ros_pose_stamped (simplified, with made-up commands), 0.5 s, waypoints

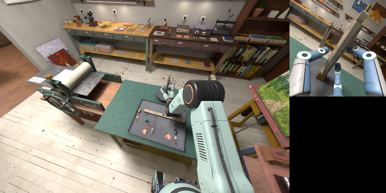R 676 180 141, 98 19 -1, 19 -98 1, 53, tips 0 -35 146, 30 18 147, -30 18 147. Base. Camera 46 229 729, 62 16 -77, 24 -97 0
pose: {position: {x: 0.6759, y: 0.1802, z: 0.1412}, orientation: {x: -0.707, y: -0.071, z: -0.701, w: 0.063}}
gripper: {position: 0.0535}
thumb: {thumb_x: 0.0000, thumb_y: -0.0345, thumb_z: 0.1463}
index: {index_x: 0.0303, index_y: 0.0175, index_z: 0.1472}
middle: {middle_x: -0.0299, middle_y: 0.0176, middle_z: 0.1469}
base: {forward: 0.0000, left: 0.0000, turn_left: 0.000}

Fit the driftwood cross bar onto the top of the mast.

pose: {position: {x: 0.5910, y: 0.1732, z: 0.1342}, orientation: {x: -0.796, y: -0.271, z: -0.541, w: -0.001}}
gripper: {position: 0.0526}
thumb: {thumb_x: 0.0000, thumb_y: -0.0343, thumb_z: 0.1462}
index: {index_x: 0.0294, index_y: 0.0172, index_z: 0.1462}
middle: {middle_x: -0.0293, middle_y: 0.0174, middle_z: 0.1469}
base: {forward: -0.0001, left: 0.0000, turn_left: 0.000}
